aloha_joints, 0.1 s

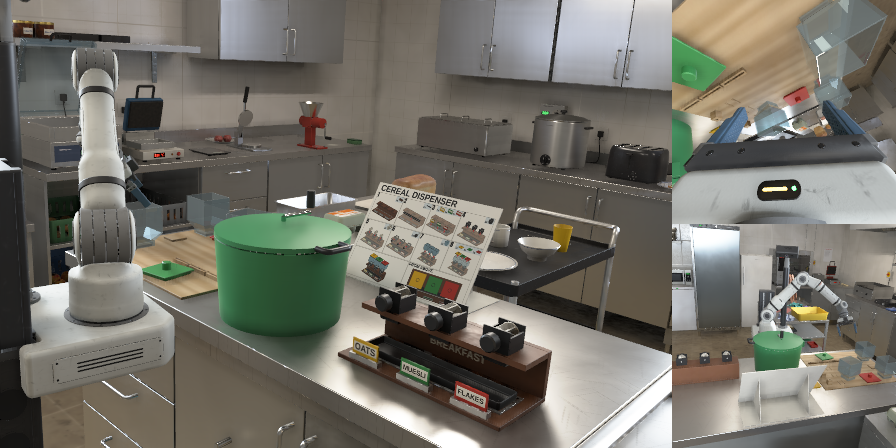R joints -73 34 92 -52 48 123, 367 574 208, 63 9 -77, 18 95 26, 110. Torso joints 589. Base. Camera -387 -1312 641, 60 76 -25, 79 -61 5
[-1.279, 0.599, 1.607, -0.902, 0.831, 2.155, 1.00, 0.589, 0.000, 0.000, 0.000]

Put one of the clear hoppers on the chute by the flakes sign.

[-1.338, 0.759, 1.378, -0.914, 0.924, 1.953, 1.00, 0.589, 0.000, 0.000, 0.000]
